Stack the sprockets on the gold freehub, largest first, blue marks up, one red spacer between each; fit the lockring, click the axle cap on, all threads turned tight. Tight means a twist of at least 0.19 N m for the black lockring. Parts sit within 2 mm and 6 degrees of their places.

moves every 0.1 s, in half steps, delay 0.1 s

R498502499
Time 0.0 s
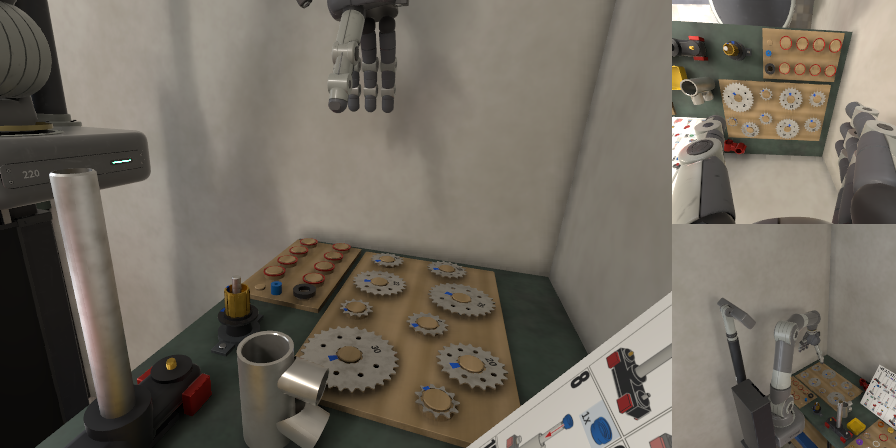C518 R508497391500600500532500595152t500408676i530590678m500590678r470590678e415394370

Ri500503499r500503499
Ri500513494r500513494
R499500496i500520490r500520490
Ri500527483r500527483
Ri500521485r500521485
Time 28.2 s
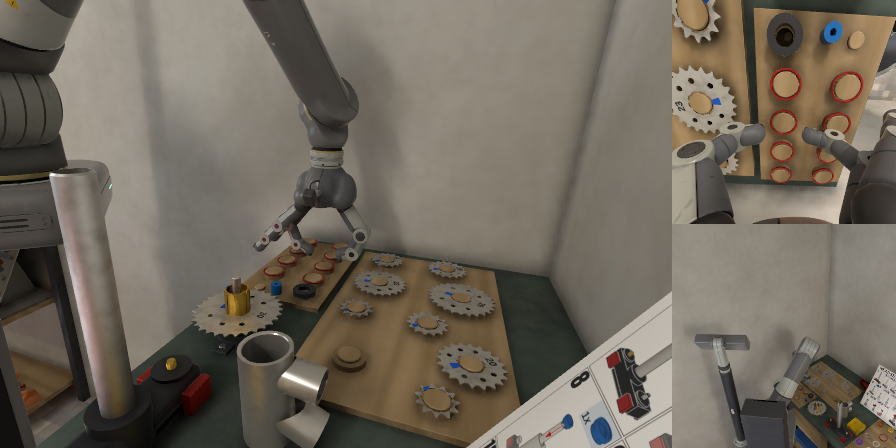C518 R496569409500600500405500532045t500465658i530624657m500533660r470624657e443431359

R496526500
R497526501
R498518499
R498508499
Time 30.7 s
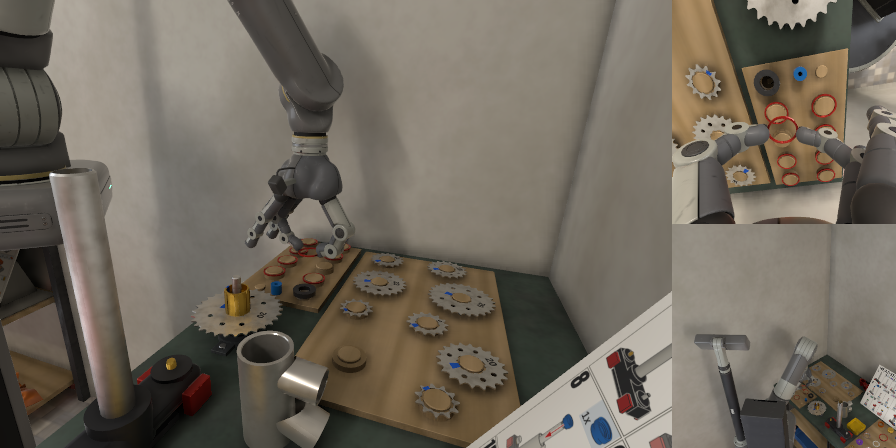C518 R489562396500600500416500555032t500470658i530611667m500525660r470611667e431423356

R458472430499536502500
R458472430499534502500
R457474427500534500500
R457476427500534500500
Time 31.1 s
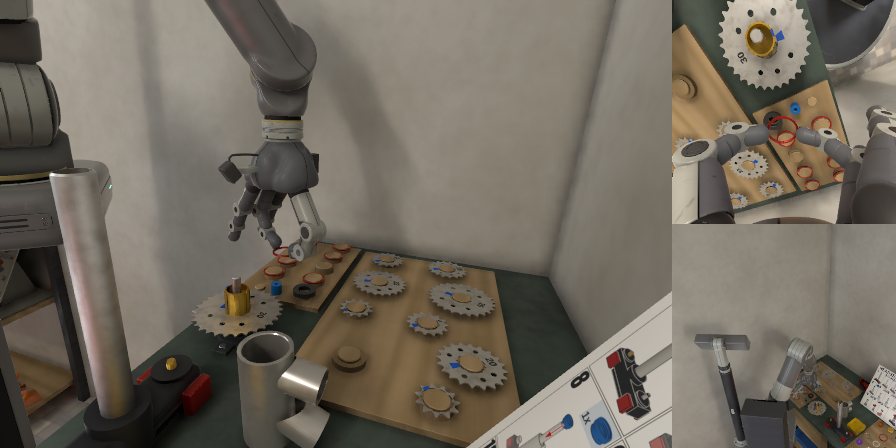C518 R480555381500600500434500576032t500470658i530611667m500525660r470611667e416415356

R456478429499534502500
R456486429499536502500
R458498430500536500500
R467520451500534500500
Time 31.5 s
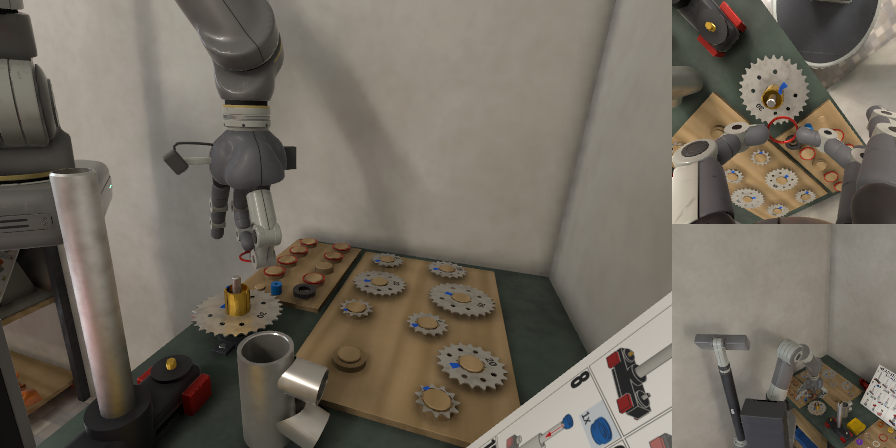C518 R470552365501600500458500591032t500470658i530611667m500525660r470611667e402410361

R483538473499530502500
R492538489499518502500e537518461
R496528495
R496514500
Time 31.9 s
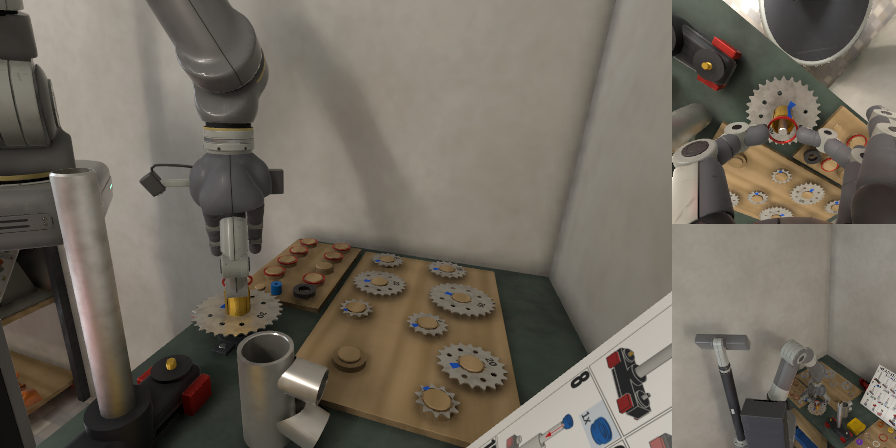C518 R467559359500600500475500597032t500470658i530611667m500525661r470611667e404411357

hold
hold
hold
R497502496504500500500
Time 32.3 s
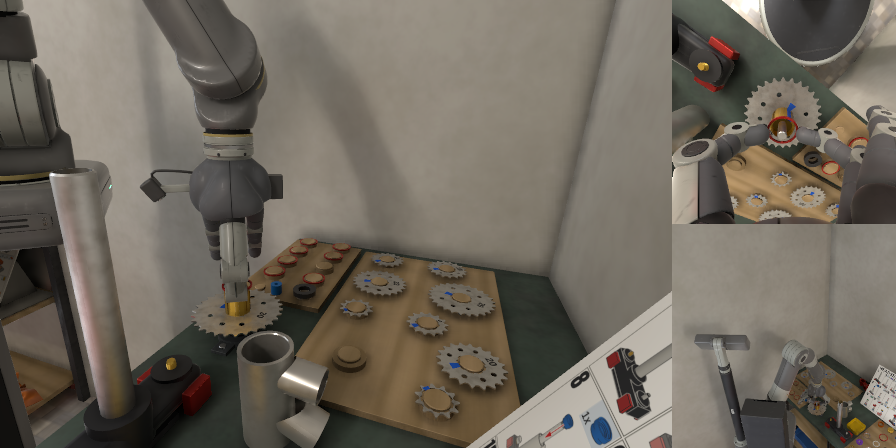C518 R467560360500600500475500597032t500470658i530611667m500525661r470611667e405412355

R497502496508500502500
R497504496
R498504499
R497506501
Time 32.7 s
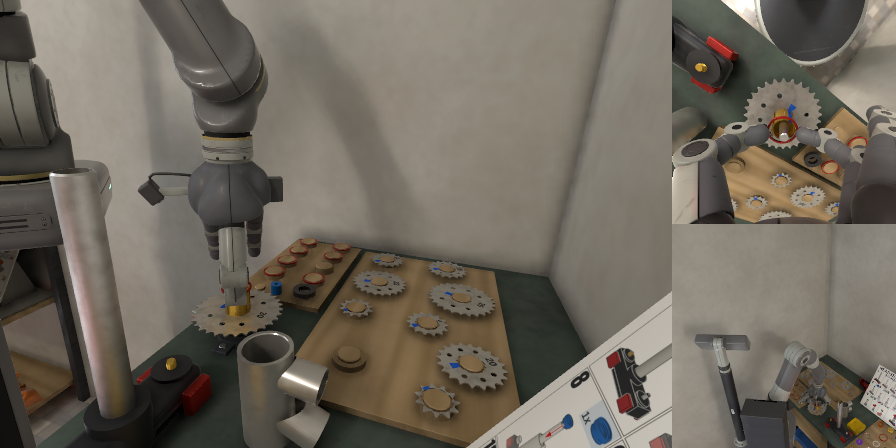C518 R467560359499600503475496597032t500470658i530611667m500525661r470611667e406412353

R498506499
hold
R498502499
hold
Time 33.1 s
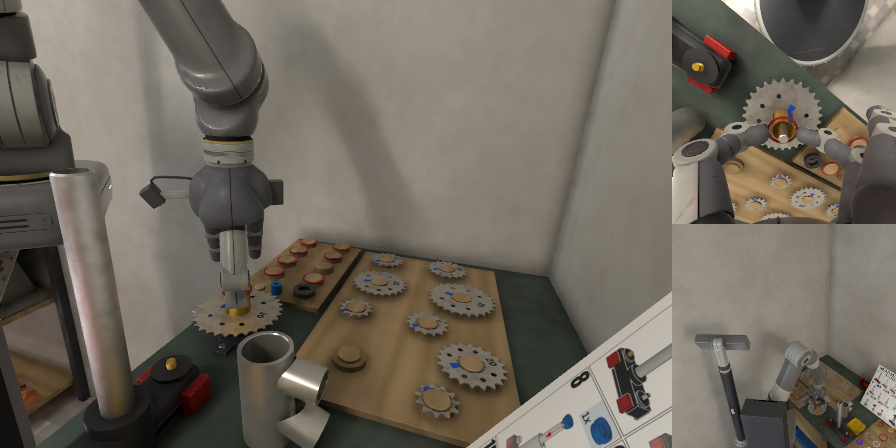C518 R467561359499600503475496597032t500470658i530611667m500525661r470611667e406413352

hold
R496508498
R496518498
R498522499
R498522499
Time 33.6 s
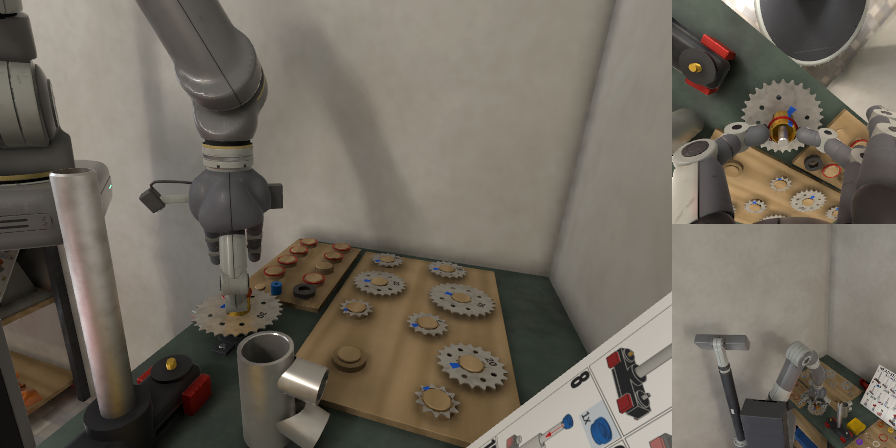C518 R467563359499600503475497597032t500470658i530611667m500525661r470611667e408414351

R498522499
R498522499
R496514498
R498506499t500501500m500497498
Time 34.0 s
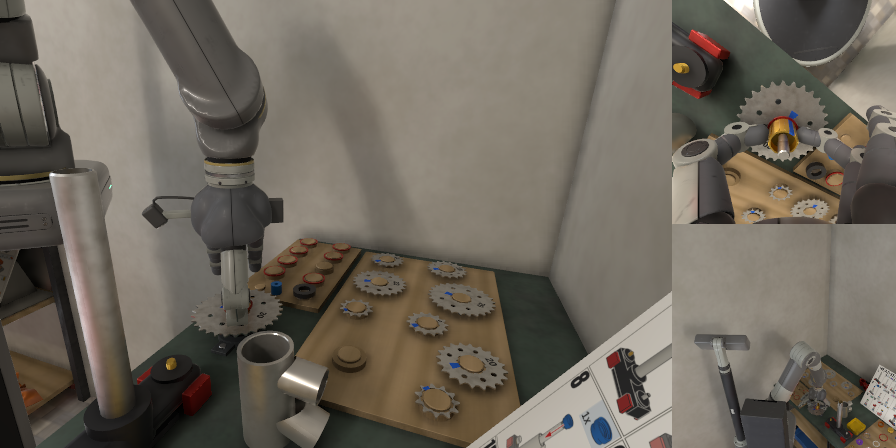C518 R467568359499600503475496597032t500470658i530611667m500525661r470611667e412416348

Rm500499500
Rt500499500m500501500
Rt500498500m500502500
Rt500496500m500504500
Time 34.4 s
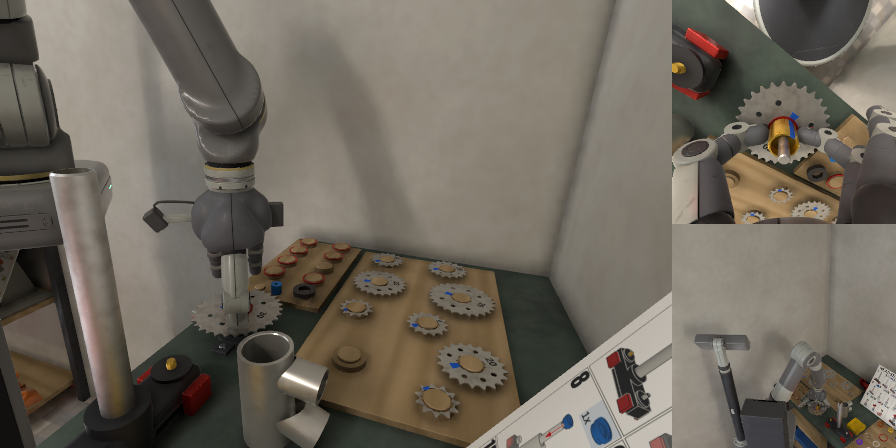C518 R467569359499600503475497597033t500470658i530611667m500526661r470611667e413416348

Rt500495500m500504500
hold
Rt500498500
R496498498t500496502i500504497m500507502r500504497
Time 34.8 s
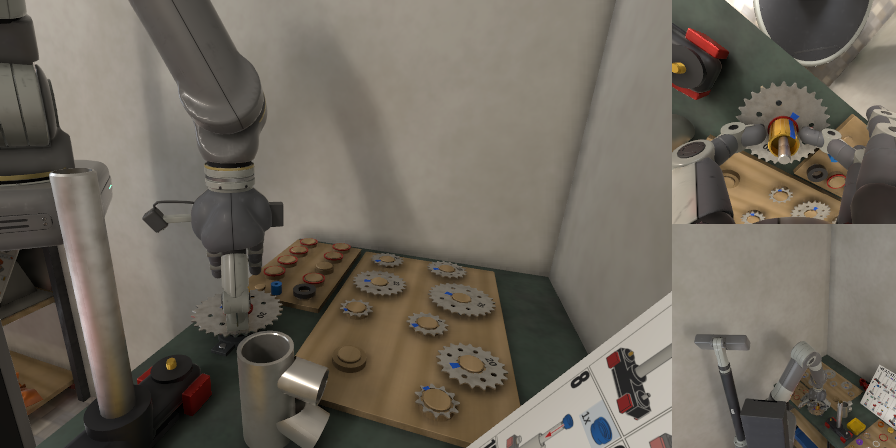C518 R467569359499600503475497597041t500466658i530611667m500530661r470611667e413416348

R496484498t500493510i500508494m500515515r500508494
R497464501500502500500t500479518i500510492m500520517r500510492
R497438501500512500500t500480515i500509493m500514511r500509493
R504424500500522500500t500486508i500506495m500510504r500506495
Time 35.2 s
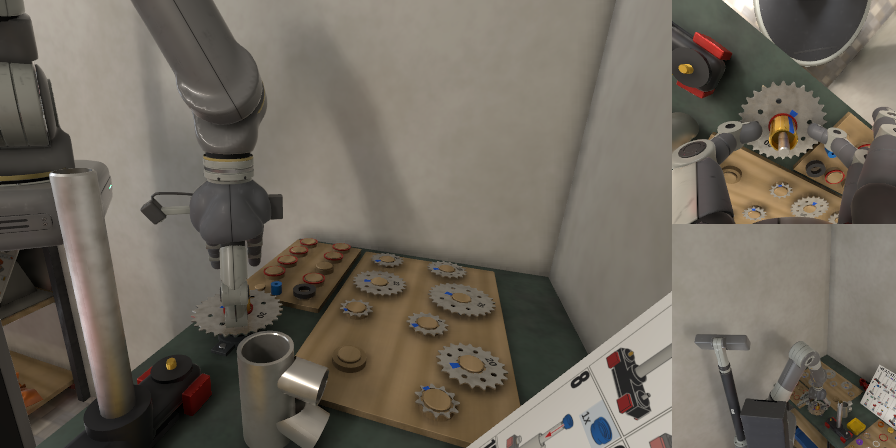C518 R467565359499600503475497597066t500456668i530618662m500545674r470618662e409414350

R530430507500528500500
R562446515499528502500
R588472522501528503500i500501499r500501499
R598492525500528500500
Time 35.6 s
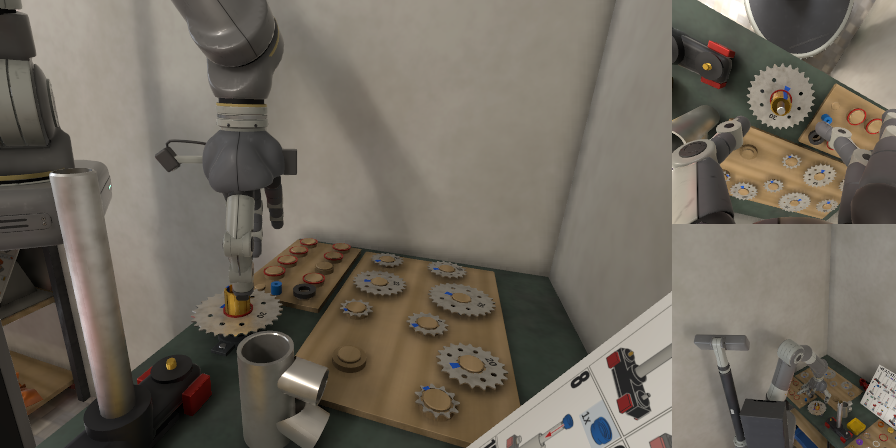C518 R474550361500600502494498600090t500441677i530624658m500555678r470624658e403410359

R601500524500528500500
R601500527500528500500
R601502527498528499500
R601502527498528499500e587548494
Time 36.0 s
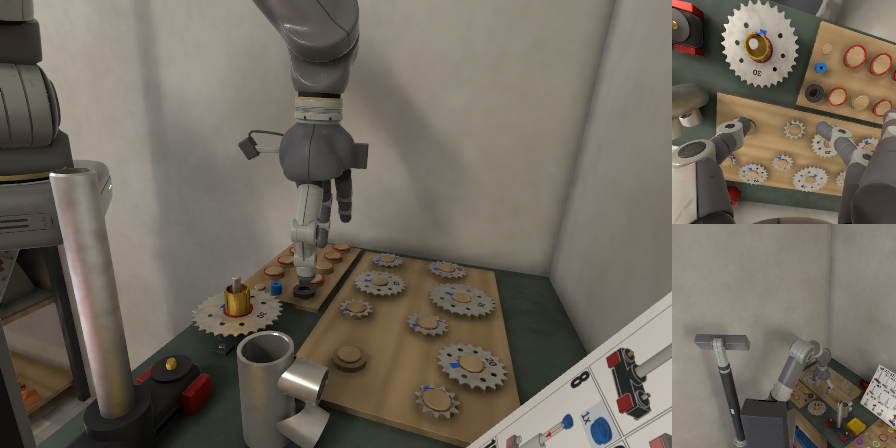C518 R497549367499600503516497599089t500442676i530624657m500555678r470624657e419417353

R600500526498528499500e584550499
R601500524499528497500e583552510
R602500525499526497500e581556518
R601500527499526497500e581562523
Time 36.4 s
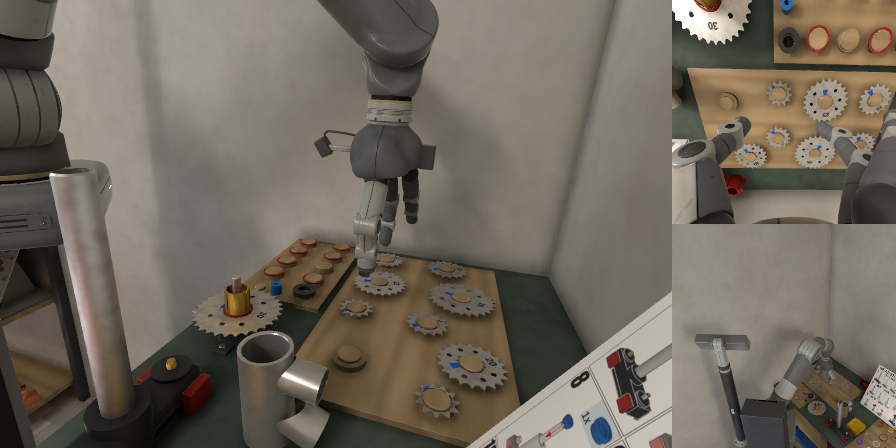C518 R520549372499600502538499593090t500442676i530624657m500555678r470624657e436427353

R600500526499528497500e578566528
R598502525499528497500e580572533
R594512523499526497500
R584528522499526497500
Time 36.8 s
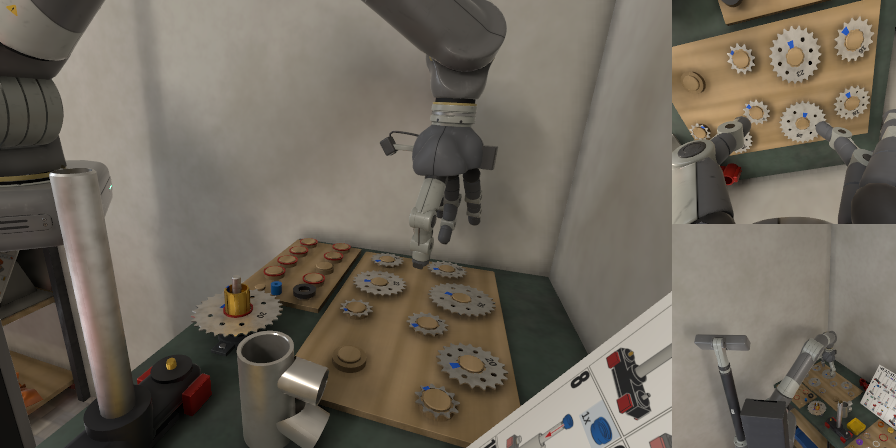C518 R542549378499600501557500582090t500442676i530624657m500555678r470624657e452440359

R554552513499528497500
R524566506499526497500
R504560500499522497500
R499546497499518497500
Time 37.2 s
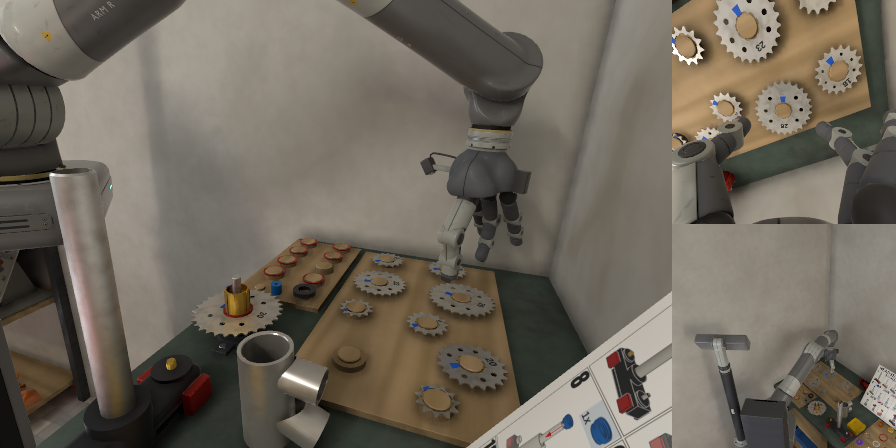C518 R556559382499600500573501569090t500442676i530624657m500555678r470624657e463454364

R498526499
hold
R496500498
hold
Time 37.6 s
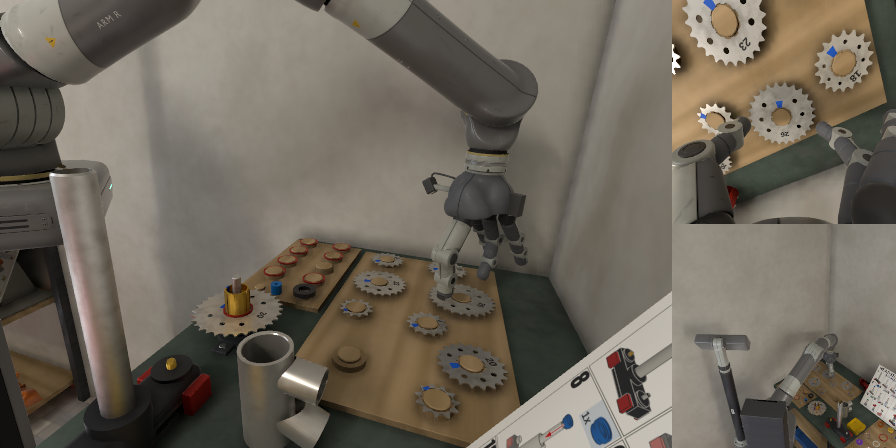C518 R556565382499600500578500562090t500442676i530624657m500555678r470624657e465456365

hold
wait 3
R496502500
hold
hold
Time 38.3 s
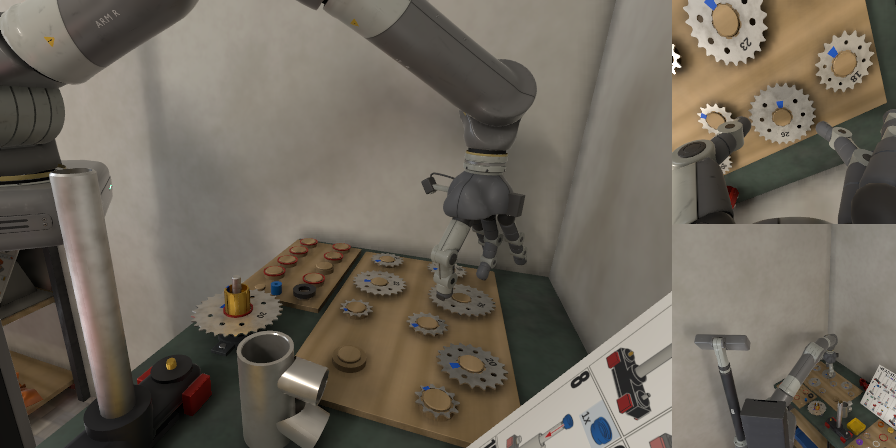C518 R556565382500600500578500563090t500442676i530624657m500555678r470624657e465456365

R498500499
R498508499
R496520500
R496526500
R498522499
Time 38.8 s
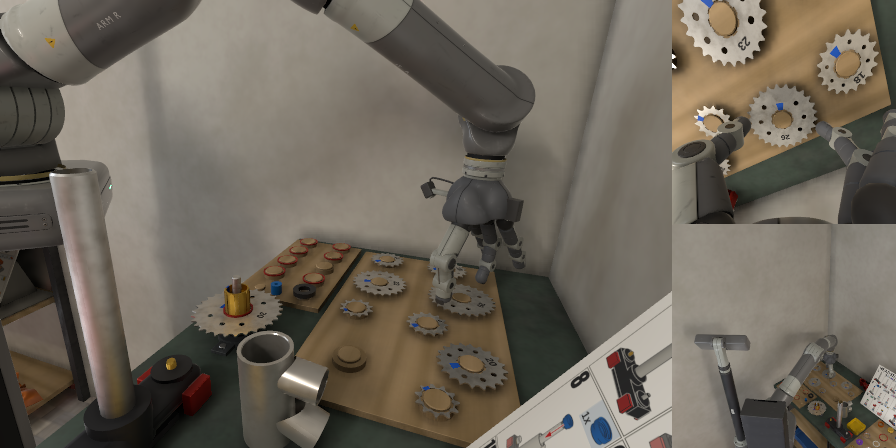C518 R556568382500600500578500563090t500442676i530624657m500555678r470624657e465457365

R498514499
R497508501
hold
hold
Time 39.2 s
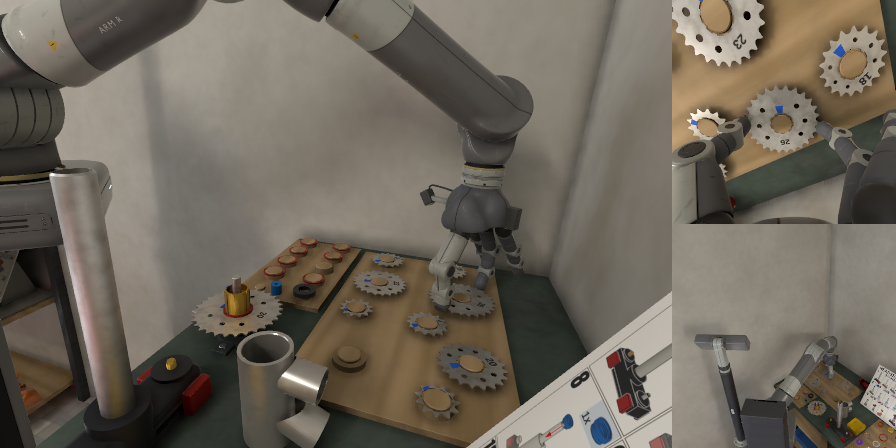C518 R556570382500600500578500563090t500442676i530624657m500555678r470624657e466459365

Rt500504500
Rt500512496
Rt500503500i500499501m500494500r500499501
Rt500502501i500495505m500491500r500495505
Ri500493506r500493506
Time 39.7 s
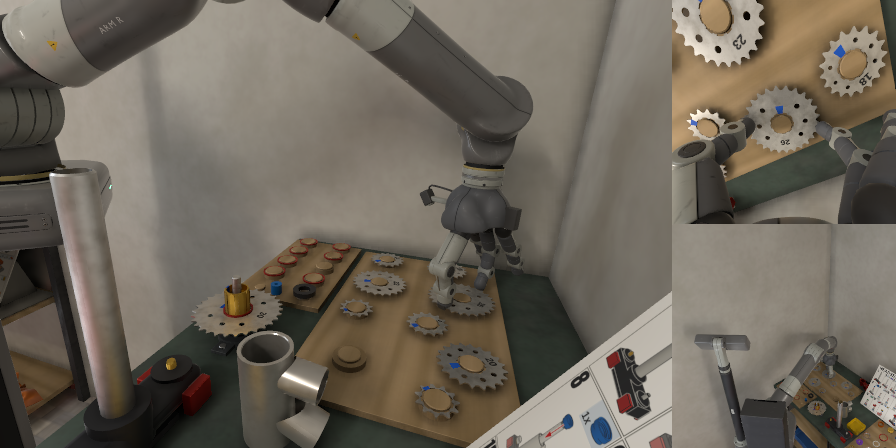C518 R556570382500600500578500563083t500448675i530624657m500554678r470624657e466459365

R496500498t500506500i500493506m500488499r500493506
R496500498t500507500i500495504m500488499r500495504
R496500498t500508499i500494505m500489499r500494505
R496498498t500509500i500494504m500487499r500494504
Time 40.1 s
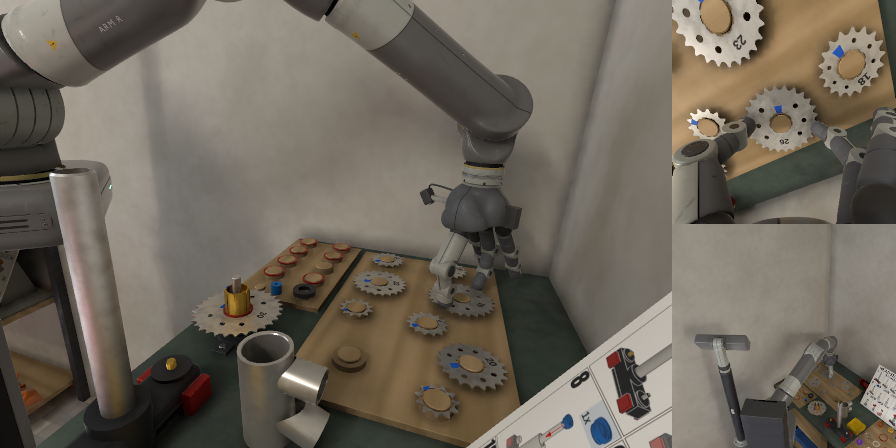C518 R556570382500600500578500563075t500449676i530616664m500548678r470616664e466458365

R496492498t500510499m500485498
R496486498t500511499i500496502m500483498r500496503
R490474497t500511499i500493504r500493504
R478464495500498500500i500492505
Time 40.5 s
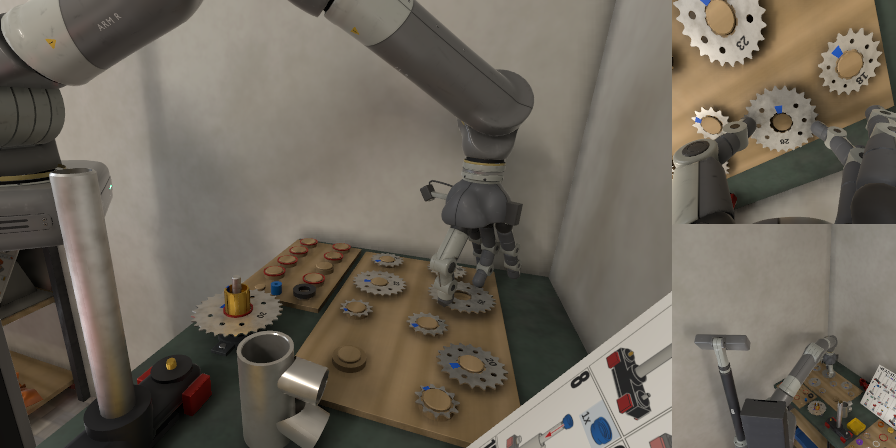C518 R555568382500600500578500563075t500450676i530610668m500548678r470611668e465457365

R452462488500494500500i500492505r500496502
R426468481500490500500i500492504r500494503e459444476
R410472477500490500500e450438471
R402476475500490500500i500496502r500494503
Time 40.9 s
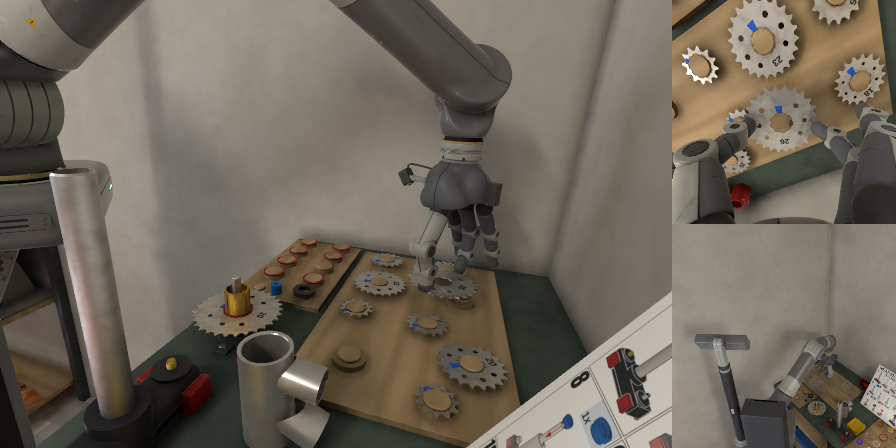C518 R544560379500600500574500567075t500450676i530599674m500548678r470602673e458446361

R400480474500490500500i500496502r500495502
R400480474501490503500
R400478474501490503500r500497501
R400478474499490502500
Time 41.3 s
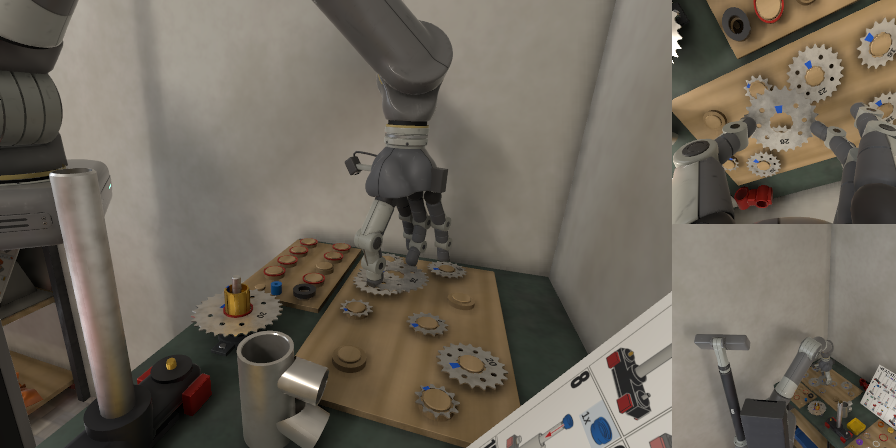C518 R522556374501600500569499572074t500450676i530595676m500547678r470596676e442431357

R399478476499490502500
R401480477501490503500
R402480475501490503500
R400480474501490503500
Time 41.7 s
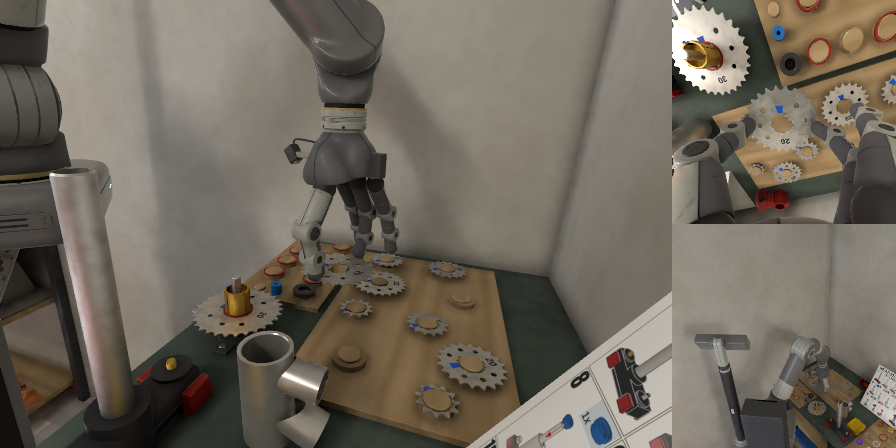C518 R500551368501600500563500577076t500449676i530595677m500548678r470595676e425419357

R400480474502490501500
R402482475500488500500
R407490475499488502500
R415500477501490503500
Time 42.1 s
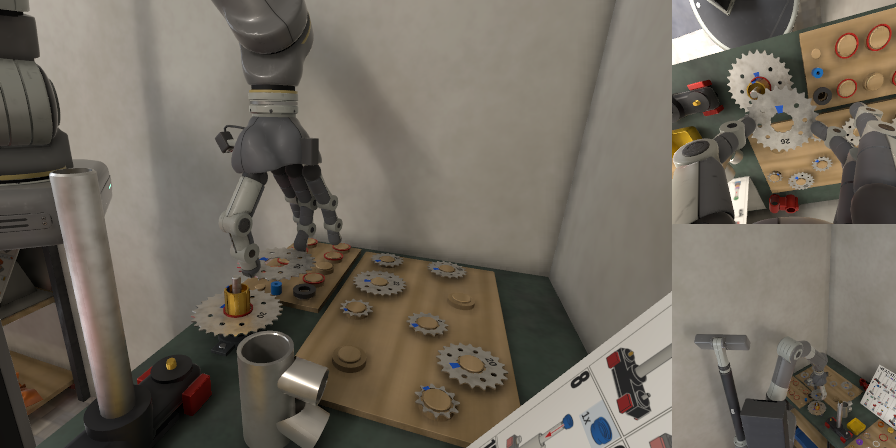C518 R478547363501600500556499583076t500449676i530595677m500548678r470595676e406410363

R440520484501492503500
R468538492501492503500
R488538496
R496528498500498500500
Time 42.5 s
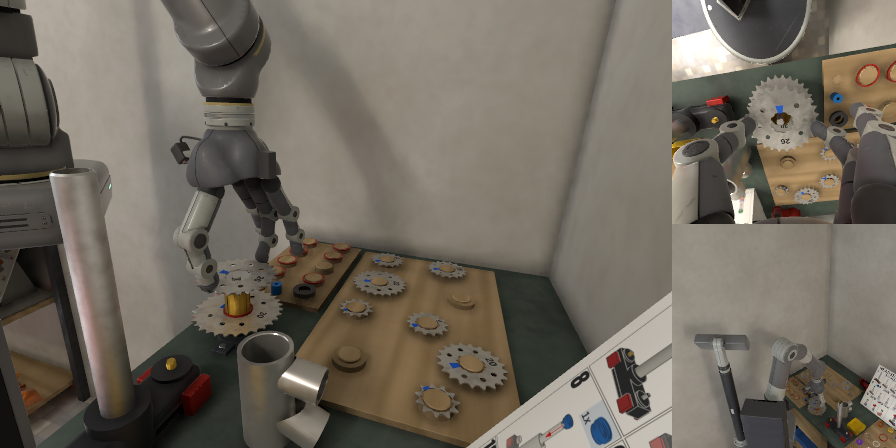C518 R468552360500600500551500586076t500449676i530595677m500548678r470595676e400408366

R496514500e518510478
Re512506486
hold
hold
